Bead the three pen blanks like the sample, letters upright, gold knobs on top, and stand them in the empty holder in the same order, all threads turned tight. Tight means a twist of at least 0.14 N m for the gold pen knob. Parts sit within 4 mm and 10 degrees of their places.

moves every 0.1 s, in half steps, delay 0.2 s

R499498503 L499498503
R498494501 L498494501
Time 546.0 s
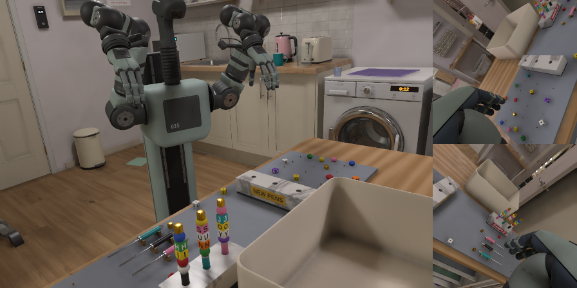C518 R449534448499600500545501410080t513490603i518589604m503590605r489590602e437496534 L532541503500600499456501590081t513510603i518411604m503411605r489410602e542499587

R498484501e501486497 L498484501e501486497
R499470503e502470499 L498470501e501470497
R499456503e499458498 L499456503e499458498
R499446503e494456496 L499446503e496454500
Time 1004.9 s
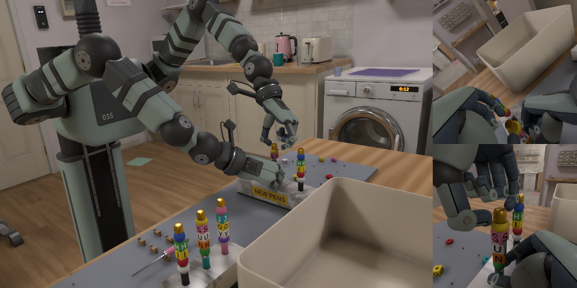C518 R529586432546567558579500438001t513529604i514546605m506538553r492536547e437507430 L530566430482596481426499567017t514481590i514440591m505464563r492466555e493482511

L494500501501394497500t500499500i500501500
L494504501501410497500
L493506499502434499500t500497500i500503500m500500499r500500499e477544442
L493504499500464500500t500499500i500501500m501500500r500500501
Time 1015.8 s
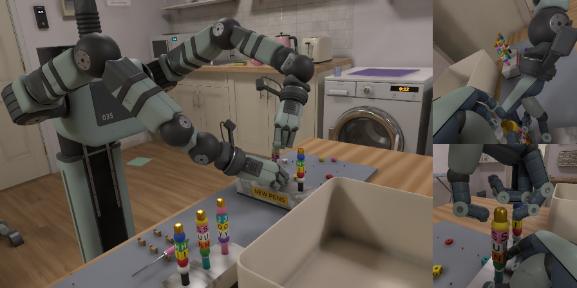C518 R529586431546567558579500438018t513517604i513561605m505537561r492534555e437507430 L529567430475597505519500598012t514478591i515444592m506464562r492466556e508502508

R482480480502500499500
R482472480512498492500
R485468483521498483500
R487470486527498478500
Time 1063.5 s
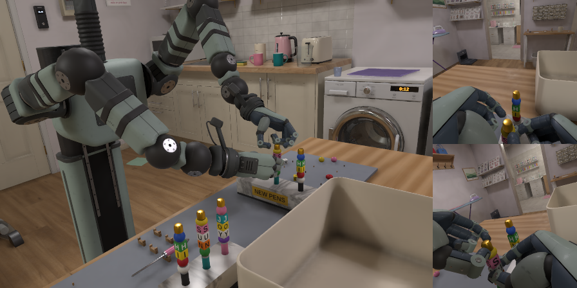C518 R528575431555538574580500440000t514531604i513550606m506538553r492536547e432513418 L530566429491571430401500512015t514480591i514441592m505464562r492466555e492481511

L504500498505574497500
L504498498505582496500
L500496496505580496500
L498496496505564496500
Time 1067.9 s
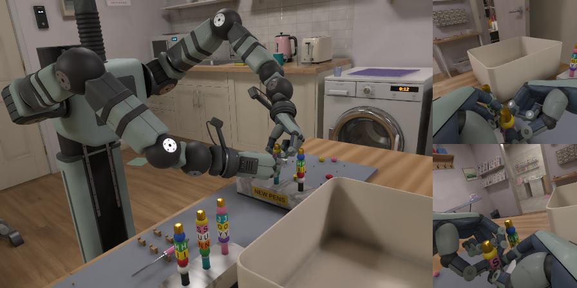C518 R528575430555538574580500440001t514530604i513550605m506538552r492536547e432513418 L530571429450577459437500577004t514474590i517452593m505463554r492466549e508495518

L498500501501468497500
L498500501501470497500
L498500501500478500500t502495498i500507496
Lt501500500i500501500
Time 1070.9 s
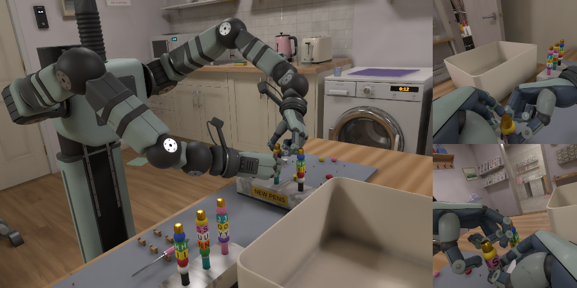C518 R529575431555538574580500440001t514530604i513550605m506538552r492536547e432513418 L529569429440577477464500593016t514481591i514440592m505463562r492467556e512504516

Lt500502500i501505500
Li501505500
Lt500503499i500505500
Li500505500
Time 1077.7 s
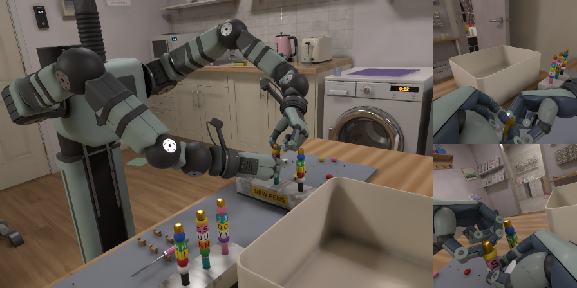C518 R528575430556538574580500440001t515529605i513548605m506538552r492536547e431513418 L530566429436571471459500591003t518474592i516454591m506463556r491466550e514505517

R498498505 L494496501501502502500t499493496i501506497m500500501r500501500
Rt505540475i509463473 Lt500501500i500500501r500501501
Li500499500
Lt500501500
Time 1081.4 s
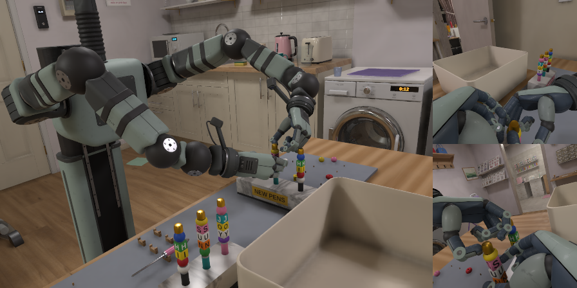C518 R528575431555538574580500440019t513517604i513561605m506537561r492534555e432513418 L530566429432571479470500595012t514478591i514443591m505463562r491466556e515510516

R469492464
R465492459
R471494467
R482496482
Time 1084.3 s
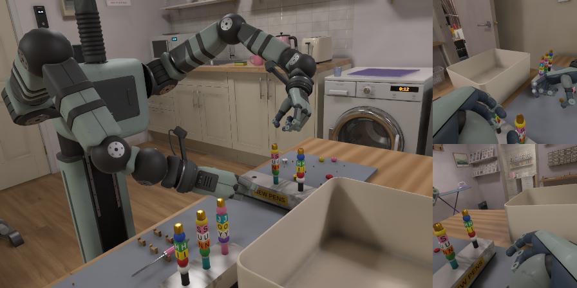C518 R504579410552555565577501437034t513507595i513570594m506537562r492534555e420503411 L533557441439577479468500595012t514478591i514443591m505463562r491466556e513499523

R392526428474506524500i500495500 L498472621511496472500
R395526429475508521500t500503500i500495500 L497472619512496474500
R399526433476508520500t500501500i500497500 L496472611511498477500
R420520450482506518500 L496478584508498480500e449464522
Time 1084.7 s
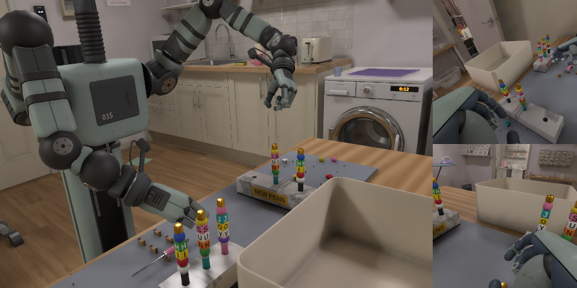C518 R480585393544575549574501432019t514517590i514561592m506537562r492534555e413495411 L533551467457589483464501593012t514478591i514443591m505463562r491466556e500480537

R446512466486504513500t500502500i500499500 L498486556505500487500
R474506484t500501500i500499500 L500494529504500494500
R493502495t500504499i501495498r500500499
Rt500501500i500500499r500499500
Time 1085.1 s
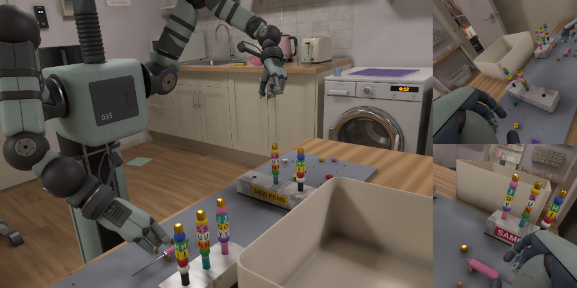C518 R465589383538585538571500429016t514518591i514558592m506537562r492534555e408493410 L533547483468594486463501593012t514478591i514443591m505463562r491466556e489471544

Rt500502500i500499500
Ri499503501r500500501
hold
hold
hold
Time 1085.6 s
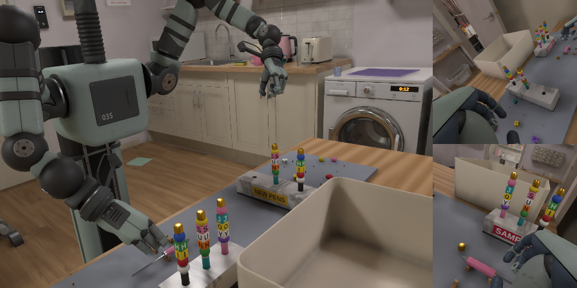C518 R465590383537585538571500429013t514521590i514557591m506537562r492534556e408493410 L533547484468594487463500593012t514478591i514443591m505463562r491466556e488470544

hold
R501500502
hold
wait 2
R515510508498498501500
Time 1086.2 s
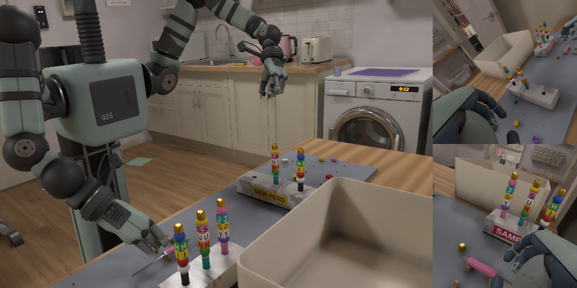C518 R465590383537585538571500430013t514521590i514558591m506537562r492534556e408493410 L533547484468594487463500593012t514478591i514443591m505463562r491466556e488470544

R531520514498496501500
R529526510500496500500
R516526506
R504526503
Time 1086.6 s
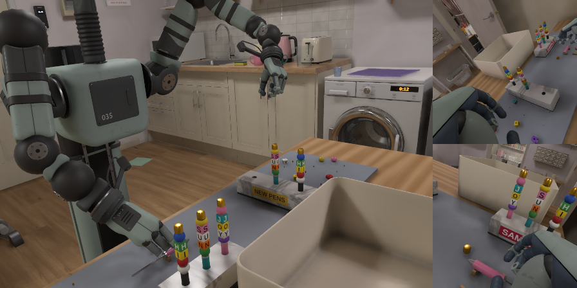C518 R470593385536585538572500431013t514521590i514558591m506537562r492534556e411495411 L533547484468594487463500593012t514478591i514443591m505463562r491466556e488470544

R498524501
R498514501
hold
Rm499500501
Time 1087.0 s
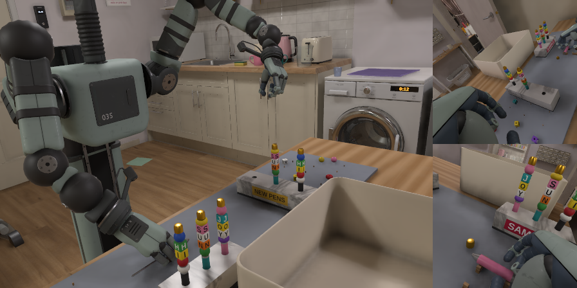C518 R471598385536585539573500431013t514521590i514558591m506537561r492534556e413500409 L533547484468594487463500593012t514478591i514443591m505463562r491466556e488470544

Rt501503500i501497500
Rt501505500i501495500
hold
Ri500495500
Ri500495500
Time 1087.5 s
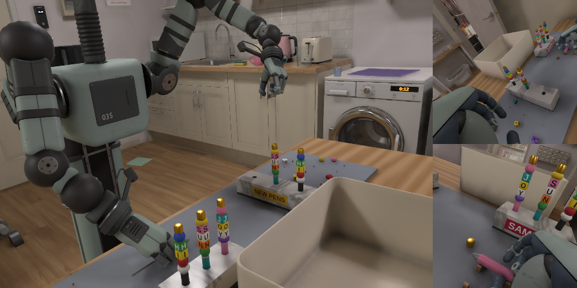C518 R471598385536585538573500431010t514523590i515556592m505537561r492534556e413500409 L533547484468594487463500593012t514478591i514443591m505463562r491466556e488470544

Rt500501500i500495500
Rt500502500i501495500
Rt500503500i501495500
Rt500503500i501495500
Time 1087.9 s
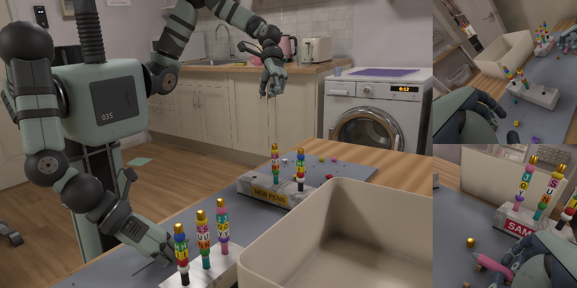C518 R471598385536585538573500431004t515526590i515550592m505537561r492534556e413500409 L533547484468594487463500593012t514478591i514443591m505463562r491466556e488470544

Rt500500499i500498499
Rt500502498i500497497m500500499r500500498
Rt501504497i501495496m501500497
Rr500500497
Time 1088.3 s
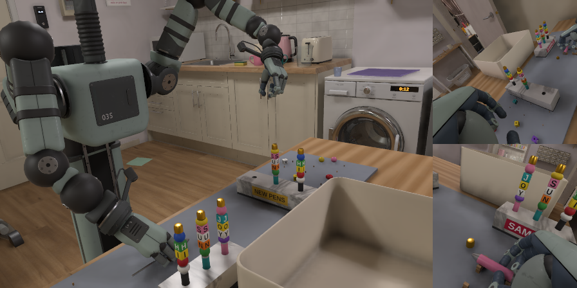C518 R471598385536585538573500431002t515527591i516547592m505537562r492534556e413500409 L533547484468594487463500593012t514478591i514443591m505463562r491466556e488470544

Rt501505498i501495498m500500497
Rt500503499i500497499m500500497r500500498
Rr500500498
Rm500500498r500500498
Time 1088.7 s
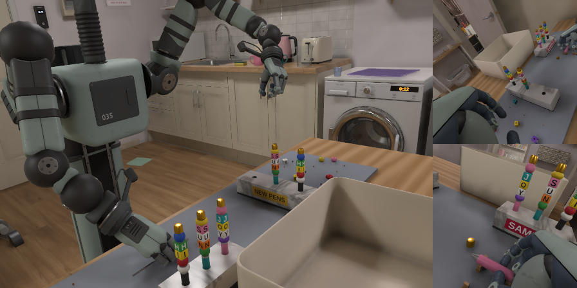C518 R471598385536585539573500431002t515527590i516547591m505537558r492534553e413500409 L533547484468594487463500593012t514478591i514443591m505463562r491466556e488470544

R498500501r500501498e492504493
Re467502478
Re447504468
Re441510466
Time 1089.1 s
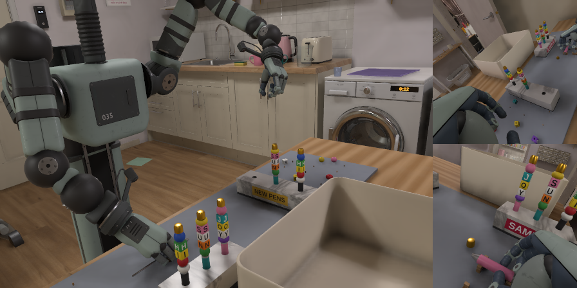C518 R471598385536585539573500431002t515527590i515547592m505537556r492534550e413500408 L533547484468594487463500593012t514478591i514443591m505463562r491466556e488470544

Re442514468
Re443520470
Re444524471
Re445528473
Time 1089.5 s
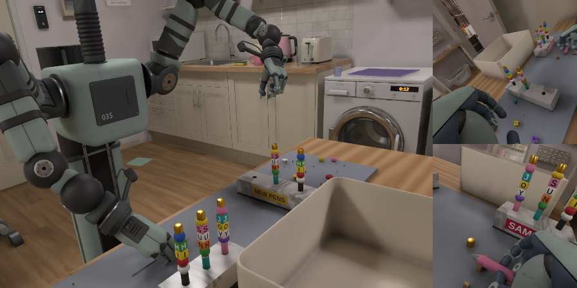C518 R471598385536585539573500431002t515527590i515547592m505537556r492535550e401501401 L533547484468594487463500593012t514478591i514443591m505463562r491466556e488470544

Re450532475
Re452536479
Re456538481
R498500501e461542483
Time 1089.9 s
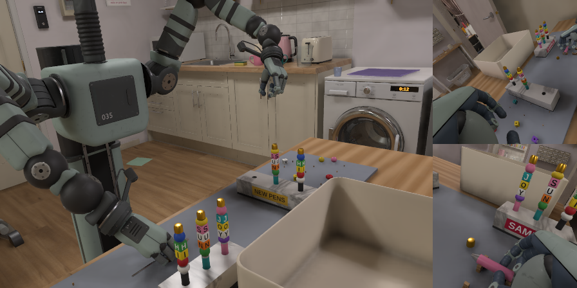C518 R471598385536585539573500431002t515527590i515547592m505537556r492535550e389506396 L533547484468594487463500593012t514478591i514443591m505463562r491466556e488470544

Re464540486
Re465544488
Rm500500501e466546490
Re474542492
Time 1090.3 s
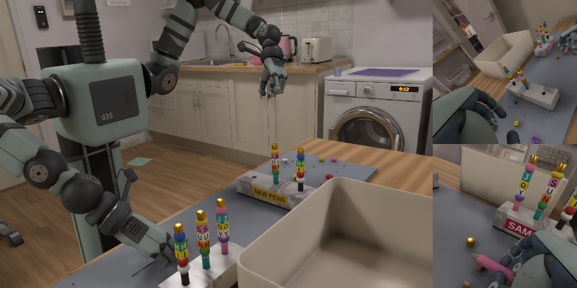C518 R471598385536585539573500431002t515527590i515547592m505537556r492535550e379515392 L533547484468594487463500593012t514478591i514443591m505463562r491466556e488470544

Rt500503500e480542494
R498500501e482546495
Rt500504499e483544497
R497496499i501496498m500500499r500500499e484530499
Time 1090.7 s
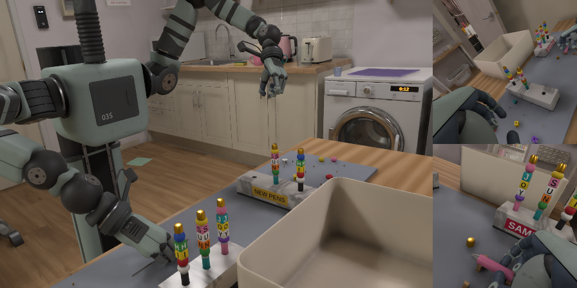C518 R471598385536585539573500431002t515527590i515547592m505537557r492535550e373524390 L533547484468594487463500593012t514478591i514443591m505463562r491466556e488470544

R498484501t500505498i501495498m500500498r500501498e491512500
R502464504t500504498
R505446511496498500500t500502499i500497499
R516430523483490502500r500500501
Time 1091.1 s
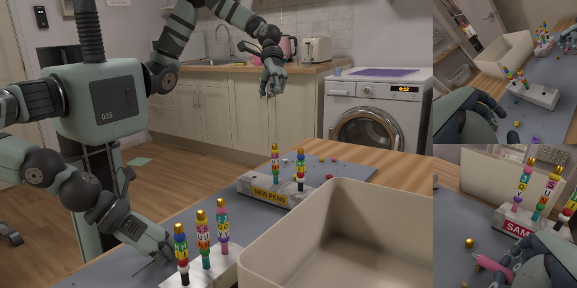C518 R471596385536585539573500431002t515527590i516547592m505537555r492535549e369530390 L533547483468594487463500593012t514478591i514443591m505463562r491466556e488470544

R535422545465480506500m500500501r500499501
R551424564451472508500r500499502
R561432577446468508500
R562448579446468508500
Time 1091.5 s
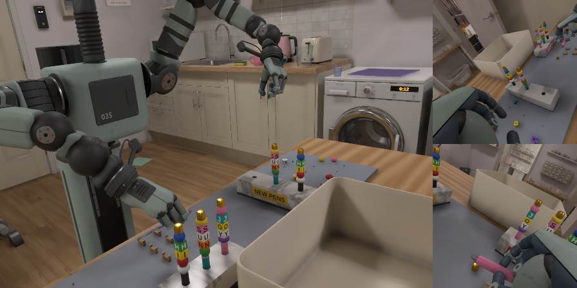C518 R476582391531591526579490440002t515527590i515547592m505537555r492535549e372522391 L533547483468594487463500593012t514478591i514443591m505463562r491466556e488470544

R556466575444468509500
R552482571443468510500e593460533
R553492574440466509500e600468541
R557496577440466509500e605470552
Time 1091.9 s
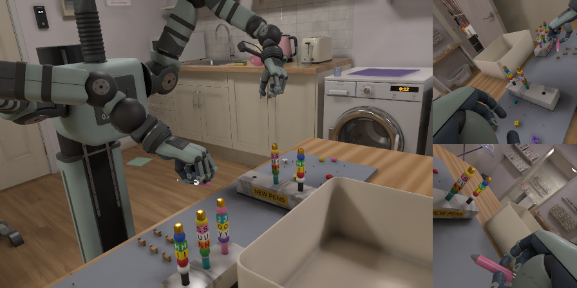C518 R488573406523597493592476468002t515527590i515547592m505537556r492535550e389509395 L533547484468594487463500593012t514478591i514443591m505463562r491466556e488470544

R558500579442466508500
R557504577442466508500
R557506577440466509500
R557510577442466508500
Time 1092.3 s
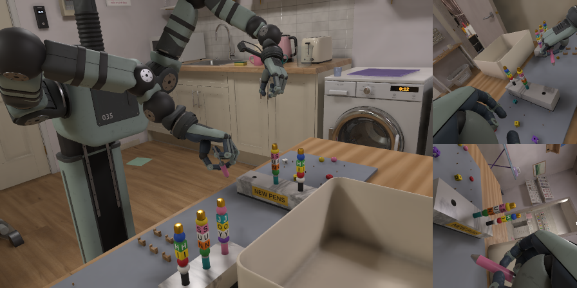C518 R501572421523588458597476504002t515527590i515547592m505537556r492535550e411503405 L533547484468594487463500593012t514478591i514443591m505463562r491466556e488470544

R555514578442466508500e585506588
R549512570446470508500m500500501e570512582
R537512553459476507500
R524508535473484504500
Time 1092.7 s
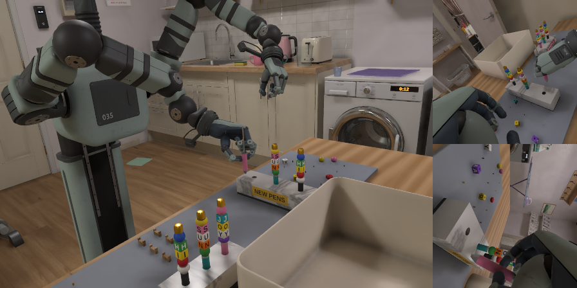C518 R513574437533565431593491535002t515527590i515547592m505537556r492535550e430501424 L533547484468594487463500593012t514478591i514443591m505463562r491466556e488470544

R510502515487492502500
hold
hold
hold
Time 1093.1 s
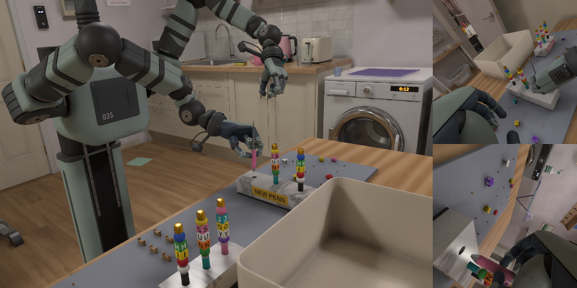C518 R518575442538553424589500545002t515527590i515547592m505537557r492535550e437502435 L533547484468594487463500593012t514478591i514443591m505463562r491466556e488470544

hold
hold
R496498500
hold
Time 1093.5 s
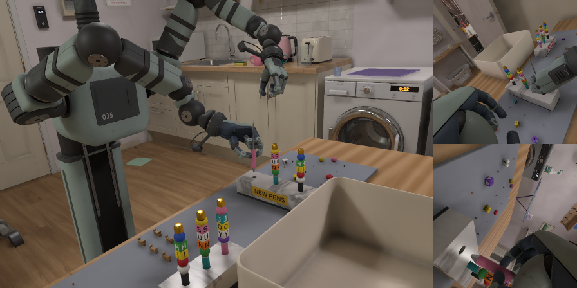C518 R518575442538553424589500545002t515527590i515547592m505537557r492535550e437502434 L533547484468594487463500593012t514478591i514443591m505463562r491466556e488470544

hold
hold
R497508499500500496500
R496516497502500490500
R497520499
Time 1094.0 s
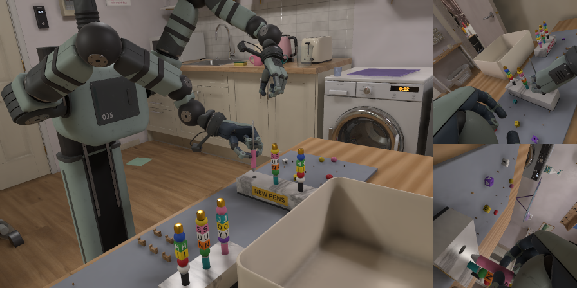C518 R518575442539553424589500545002t515527590i515547592m505537557r492535550e437502434 L533547484468594487463500593012t514478591i514443591m505463562r491466556e488470544

R497518499
R496520502
R496520502
R497522499
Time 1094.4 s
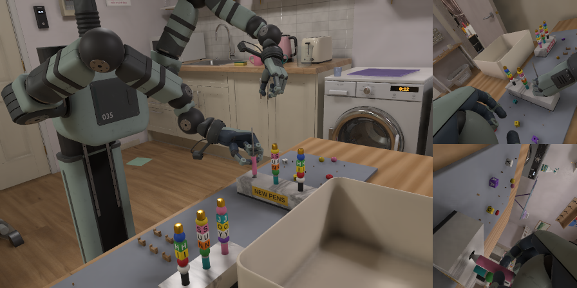C518 R518580442541552425589496545002t515527590i515547592m505537557r492535550e438505434 L533547484468594487463500593012t514478591i514443591m505463562r491466556e488470544

R497524499
R497526499
R497524499
R496514502
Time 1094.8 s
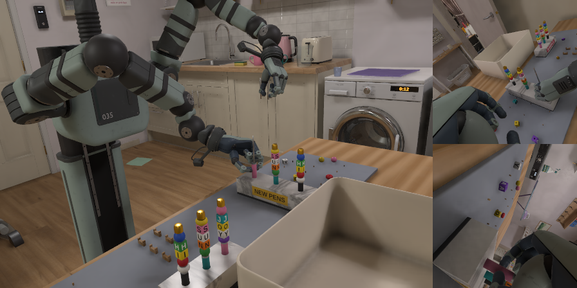C518 R518585442541552425589496545002t515527590i515547592m505537557r492535550e440508434 L533547484468594487463500593012t514478591i514443591m505463562r491466556e488470544

hold
R497498499
hold
R497498499
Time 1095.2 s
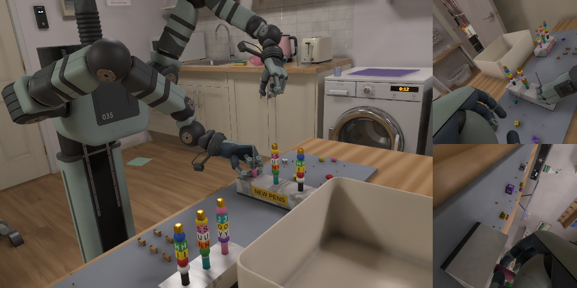C518 R518588442541552425589496545002t515527590i515547592m505537557r492535550e441510435 L533547484468594487463500593012t514478591i514443591m505463562r491466556e488470544

hold
Rt500501500i500499499
Rt499500500i500499500
Rt500499500i500501500
Rt500499500i500501500
Rt500499500i500502500
Rt500498500
Rt500494501i499505500
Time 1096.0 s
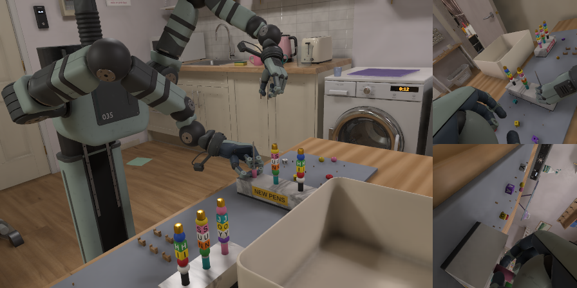C518 R518588442541552425589496545003t514526590i515548592m505537557r492535550e441510435 L533547484468594487463500593012t514478591i514443591m505463562r491466556e488470544

Rt500492501i499510499m500500503r500499502
Rt500495500i499508499m500500504r500499504
Rt500499499m500500504r500499504
Rt500502499m500500503r500500503
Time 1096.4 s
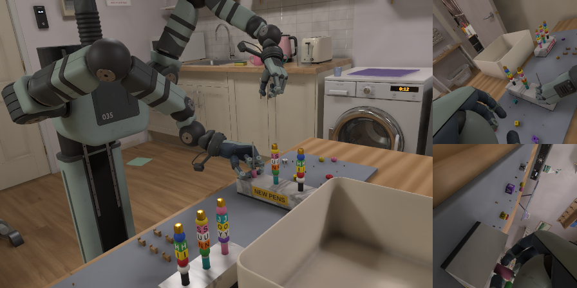C518 R518588442541552425589496545011t514521591i515552592m505537557r492535551e441510435 L533547484468594487463500593012t514478591i514443591m505463562r491466556e488470544

hold
hold
Rm500500501
hold
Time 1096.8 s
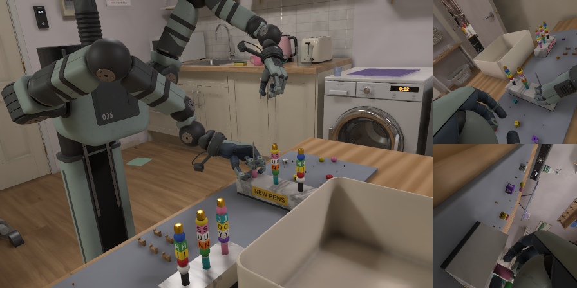C518 R518588442541552425589496545014t514520590i514557591m505537562r492534555e441510435 L533547484468594487463500593012t514478591i514443591m505463562r491466556e488470544

hold
hold
R487484519
R475468541t500498500i500502500e501496506
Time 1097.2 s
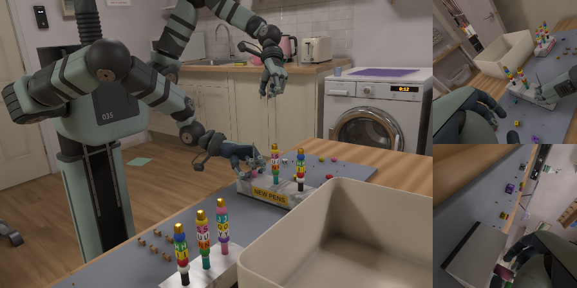C518 R518588442541552425589496545014t514521590i514557591m505537562r492534555e441510435 L533547484468594487463500593012t514478591i514443591m505463562r491466556e488470544

R472446549504502498500i500503500
R475428536507506497500
R474414501513512496500
R470414466522518494500
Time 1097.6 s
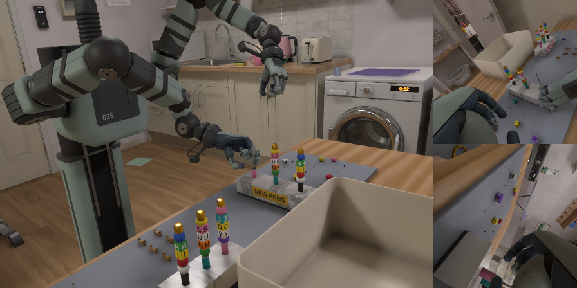C518 R515582449541553425589495545016t514519590i514559591m505537562r492534555e441508436 L533547484468594487463500593012t514478591i514443591m505463562r491466556e488470544

R458438431536528492500e445472431
R447468408548536488500e435494411
R439486392549538487500e422506402
R436492385549538486500e408512402
